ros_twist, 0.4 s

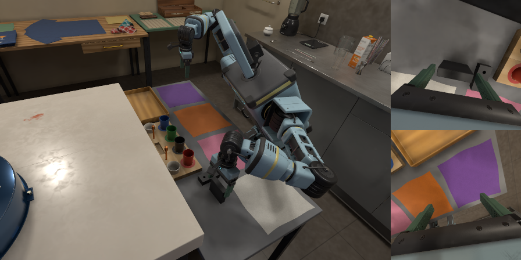R 419 -271 1007, 0 0 -100, 0 -100 0, 110. L 445 436 875, 9 4 -99, 29 -96 -1, 93. Base. Camera 726 918 1604, -25 -72 -65, -96 27 7

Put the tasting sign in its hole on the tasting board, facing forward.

right_twist: {linear: {x: 0.000, y: 0.000, z: 0.000}, angular: {x: 0.00, y: 0.00, z: 0.00}}
right_gripper: {position: 0.110}
left_twist: {linear: {x: 0.000, y: 0.000, z: -0.051}, angular: {x: 0.00, y: 0.00, z: 0.00}}
left_gripper: {position: 0.093}
cmd_vel: {linear: {x: 0.000, y: 0.000}, angular: {z: 0.000}}
